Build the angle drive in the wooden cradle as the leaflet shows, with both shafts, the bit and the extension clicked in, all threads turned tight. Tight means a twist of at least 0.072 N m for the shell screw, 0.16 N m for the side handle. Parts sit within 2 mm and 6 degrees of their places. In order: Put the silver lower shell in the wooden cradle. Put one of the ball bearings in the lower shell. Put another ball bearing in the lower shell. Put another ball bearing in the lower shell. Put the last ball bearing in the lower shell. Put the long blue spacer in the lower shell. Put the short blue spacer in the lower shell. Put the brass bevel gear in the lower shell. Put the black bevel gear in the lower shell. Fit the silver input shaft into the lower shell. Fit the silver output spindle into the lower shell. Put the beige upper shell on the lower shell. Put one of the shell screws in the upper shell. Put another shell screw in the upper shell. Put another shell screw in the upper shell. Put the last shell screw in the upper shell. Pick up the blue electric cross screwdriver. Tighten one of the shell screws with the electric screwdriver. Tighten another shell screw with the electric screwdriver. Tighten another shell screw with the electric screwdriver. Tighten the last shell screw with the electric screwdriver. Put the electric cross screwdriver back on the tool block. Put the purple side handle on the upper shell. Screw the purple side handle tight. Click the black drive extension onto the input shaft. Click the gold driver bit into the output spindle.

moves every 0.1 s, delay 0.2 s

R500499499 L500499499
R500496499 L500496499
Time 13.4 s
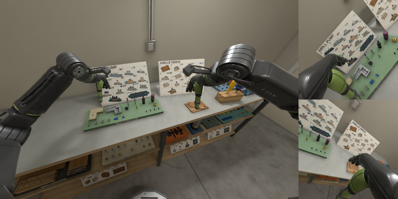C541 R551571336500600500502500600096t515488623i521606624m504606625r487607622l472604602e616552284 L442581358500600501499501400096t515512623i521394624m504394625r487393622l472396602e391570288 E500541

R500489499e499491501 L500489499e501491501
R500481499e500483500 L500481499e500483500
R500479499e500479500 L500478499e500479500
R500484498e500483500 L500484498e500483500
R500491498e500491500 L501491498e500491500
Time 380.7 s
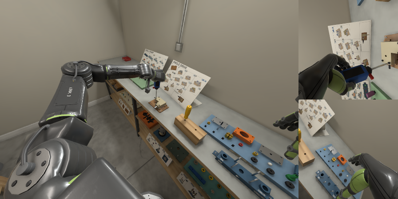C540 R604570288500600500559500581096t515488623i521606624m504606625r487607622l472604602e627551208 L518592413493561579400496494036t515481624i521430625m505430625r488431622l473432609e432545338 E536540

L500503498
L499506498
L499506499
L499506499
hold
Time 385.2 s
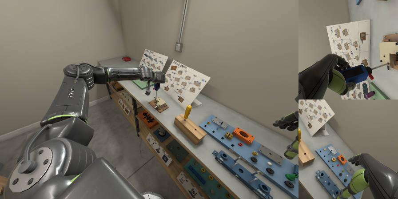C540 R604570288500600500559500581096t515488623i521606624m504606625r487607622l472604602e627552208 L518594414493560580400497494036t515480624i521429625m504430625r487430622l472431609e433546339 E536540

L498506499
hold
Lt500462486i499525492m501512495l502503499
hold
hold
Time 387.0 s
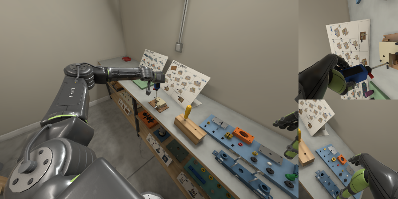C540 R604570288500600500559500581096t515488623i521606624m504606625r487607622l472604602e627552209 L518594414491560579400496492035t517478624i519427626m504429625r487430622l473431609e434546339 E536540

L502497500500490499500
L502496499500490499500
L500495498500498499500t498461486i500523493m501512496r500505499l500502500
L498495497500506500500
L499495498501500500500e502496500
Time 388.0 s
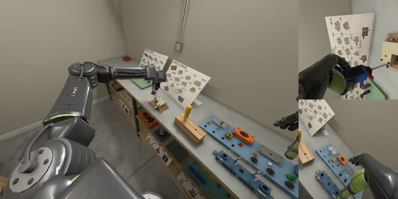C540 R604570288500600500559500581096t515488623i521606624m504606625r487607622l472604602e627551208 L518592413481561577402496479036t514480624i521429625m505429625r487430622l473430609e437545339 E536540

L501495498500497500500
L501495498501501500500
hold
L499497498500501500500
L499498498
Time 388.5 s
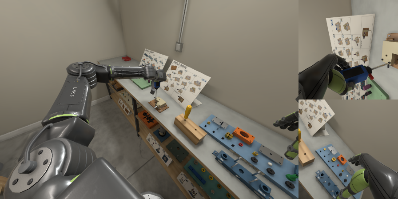C540 R604570288500600500559500581096t515488623i521606624m504606625r487607622l472604602e627551208 L518591414482561578402496480036t514480624i520429625m505429625r487430622l473431609e436545339 E536540

Lt501460485
hold
hold
L501498498
L501499498
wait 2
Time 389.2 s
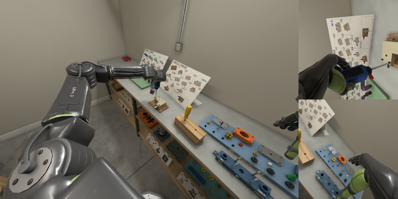C540 R604570288500600500559500581096t515488623i521606624m504606625r487607622l472604602e627551208 L518591413482561577402496481036t515480624i520429625m505429625r487430622l473431609e436545339 E536540

hold
L500493496500501500500
L500490493500502500500
L499491484500504500500
L498496475500506500500
L497497471500506499500
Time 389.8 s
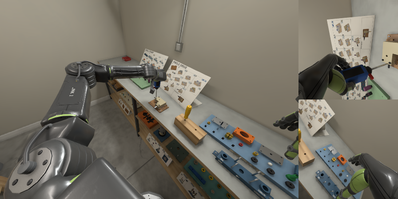C540 R604570288500600500559500581096t515488623i521606624m504606625r487607622l472604602e627551208 L518590412483561578402496482036t515480624i520429625m505429625r487430622l473431609e435544338 E536540

L498498472500506499500
L499499478500505500500
L500500484500504500500
hold
L500499496
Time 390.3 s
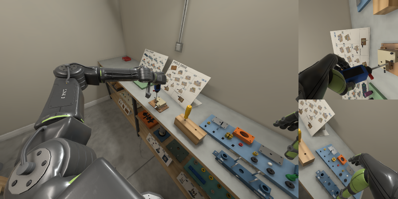C540 R604570288500600500559500581096t515488623i521606624m504606625r487607622l472604602e627551208 L518589400492561579400497492036t515480624i520429625m505429625r487430622l473431609e427546336 E536540

L500498498t501460485l499503500
hold
hold
Lm500511496l500504499
L500499498501500500500
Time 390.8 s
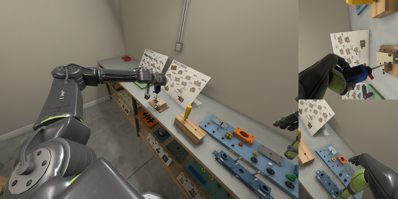C540 R604570288500600500559500581096t515488623i521606624m504606625r487607622l472604602e627551208 L518590398494561579400497494036t515480624i520429625m505429625r487430622l472431609e426546335 E536540

L501502498502500500500
L500502497502500500500
L500500497
L500498498501500499500
hold
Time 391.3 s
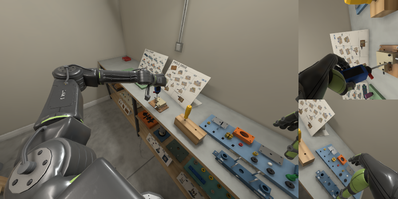C540 R604570288500600500559500581096t515488623i521606624m504606625r487607622l472604602e627551208 L518591398494560580400497494036t515480624i520429625m504430625r487431622l472432609e425547335 E536540

hold
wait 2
L499498499
Ll501503500
L499498499
hold
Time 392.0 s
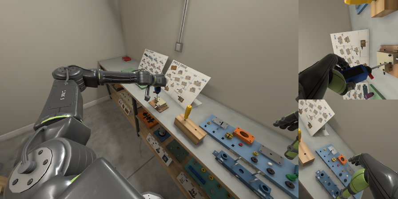C540 R604570288500600500559500581096t515488623i521606624m504606625r487607622l472604602e627551208 L518591398494559580400498494036t515480624i520429625m504430625r487431622l472432609e425547335 E536540

hold
hold
L498498499
L497498499
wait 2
L500498498
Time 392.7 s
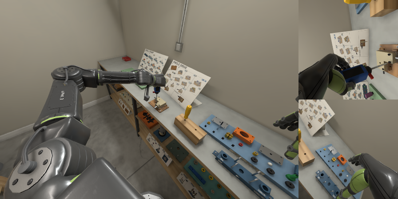C540 R604570288500600500559500581096t515488623i521606624m504606625r487607622l472604602e627551208 L517591398494559580400498494036t515480624i520429625m504430625r487430622l472432609e425547335 E536540

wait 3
L500499498
L500501497e503497501
L500502497
L500502498
L500503498500500501500
L500504498
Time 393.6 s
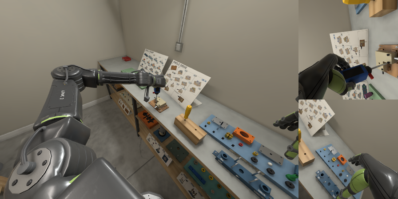C540 R604570288500600500559500581096t515488623i521606624m504606625r487607622l472604602e627551208 L517592398494559580400498494036t515480624i520429625m504430625r487430622l472432609e425547335 E536540

L500506499
L499508499
hold
hold
hold
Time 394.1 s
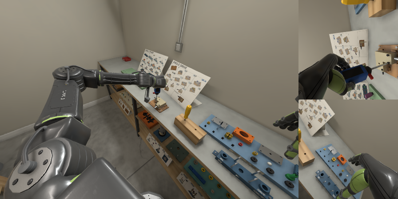C540 R604570288500600500559500581096t515488623i521606624m504606625r487607622l472604602e627552209 L517593398494558581400498494036t514480624i520429625m504430625r487430622l472432609e425547336 E536540

hold
L498508500
Li501521494m500510497l503504499
hold
hold
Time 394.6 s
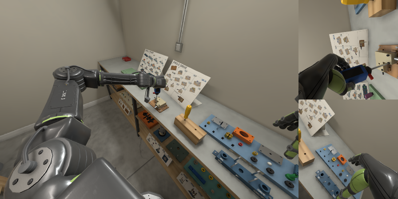C540 R604570288500600500559500581096t515488623i521606624m504606625r487607622l472604602e627552209 L518593398494558581400498494036t513480624i520429625m504430625r487430622l472431609e426548336 E536540

Ll501502500
hold
hold
hold
hold
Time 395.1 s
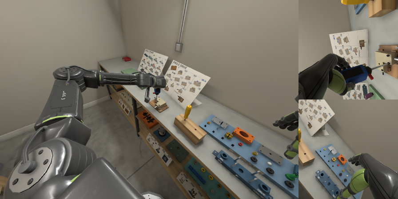C540 R604570288500600500559500581096t515488623i521606624m504606625r487607622l472604602e627552209 L518593398494559581400498494036t513480624i521429625m504429625r487430622l472430609e426548336 E536540

L497508499
Lt503459485
hold
hold
hold
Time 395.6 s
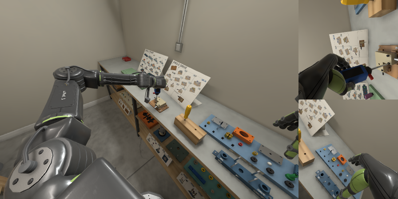C540 R604570288500600500559500581096t515488623i521606624m504606625r487607622l472604602e627552209 L518594398494558581400498494036t513480624i521429625m504429625r487430622l472430609e426548336 E536540

hold
hold
L497508500
hold
Lt504459485
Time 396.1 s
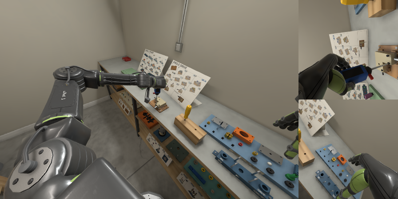C540 R604570288500600500559500581096t515488623i521606624m504606625r487607622l472604602e627552209 L518594398494558581400498494036t514480624i521429625m504429625r487430622l472430609e425548336 E536540

hold
hold
hold
hold
hold
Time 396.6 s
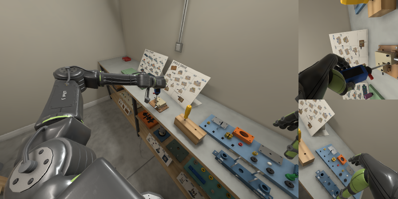C540 R604570288500600500559500581096t515488623i521606624m504606625r487607622l472604602e627552209 L518594398494558581400498494036t514480624i521429625m504429625r487430622l472431609e426548336 E536540

hold
hold
L497507499
hold
hold
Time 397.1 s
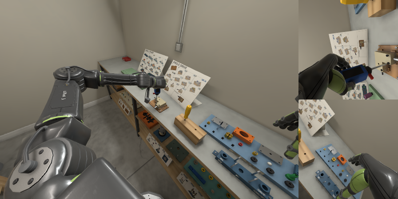C540 R604570288500600500559500581096t515488623i521606624m504606625r487607622l472604602e627552209 L518594398494559581400498494036t514480624i521429625m504429625r487430622l472431609e426548336 E536540

hold
hold
hold
L498508499t503461486i499523493m501511496r501506499l501503499
hold
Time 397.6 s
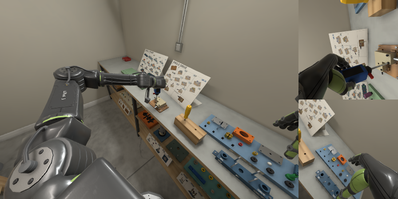C540 R604570288500600500559500581096t515488623i521606624m504606625r487607622l472604602e627552209 L517594398493559581400498493035t516479624i521428626m503429625r487430622l472431609e426548336 E536540

Lt501463487i500525492m501512496r501507498
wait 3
Lt500462486l502503500
hold
hold
L499504499499498500500
L500500499499494500500
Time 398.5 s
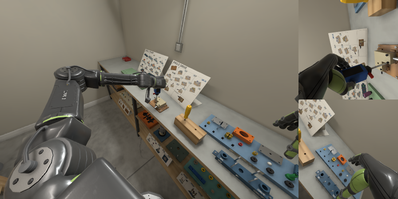C540 R604570288500600500559500581096t515488623i521606624m504606625r487607622l472604602e627552209 L517594399492559581400497492035t517478624i520427626m503429626r487430622l472431609e426548336 E536540

L501499499500491500500t499462486m501512495
L501498499500491499500
L500497498500499499500
L498496498501506500500
L499496499501500500500t500460485i499522493m500510496r500505499
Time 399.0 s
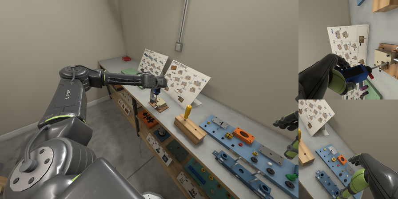C540 R604570288500600500559500581096t515488623i521606624m504606625r487607622l472604602e627551208 L517594398482560578402497480036t516480624i521429625m504430625r487431622l473431609e429548337 E536540

L501495499500491500500
L502495498500497500500
L500496498501507500500
L498496498501505500500
L499496498500498500500
